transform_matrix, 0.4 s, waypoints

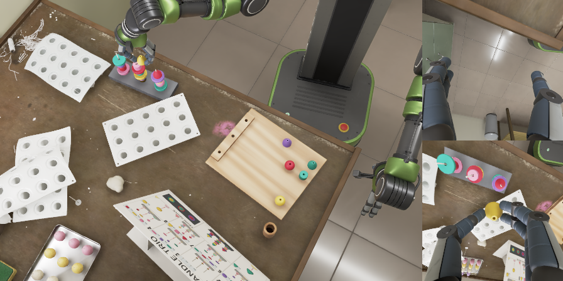R 449 -615 243, -1 2 -100, -24 97 2, 22, tips 0 -20 146, 12 19 147, -12 19 146. L 627 163 94, 0 0 -100, -100 0 0, 126, tips 0 75 145, 12 -74 147, -12 -74 147. Camera 1074 -136 1357, -35 -16 -92, -28 96 -6
right matrix: -0.971 -0.240 -0.008 0.449 -0.240 0.971 0.023 -0.615 0.002 0.025 -1.000 0.243; gripper: 0.022; thumb: 0.000 -0.020 0.146; index: 0.012 0.019 0.147; middle: -0.012 0.019 0.146
left matrix: 0.003 -1.000 -0.001 0.627 -1.000 -0.003 0.001 0.163 -0.001 0.001 -1.000 0.094; gripper: 0.126; thumb: 0.000 0.075 0.145; index: 0.012 -0.074 0.147; middle: -0.012 -0.074 0.147

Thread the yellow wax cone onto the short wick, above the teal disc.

right matrix: -0.971 -0.239 -0.007 0.403 -0.239 0.971 0.017 -0.725 0.003 0.018 -1.000 0.229; gripper: 0.007; thumb: 0.000 -0.015 0.144; index: 0.012 0.014 0.146; middle: -0.012 0.015 0.145
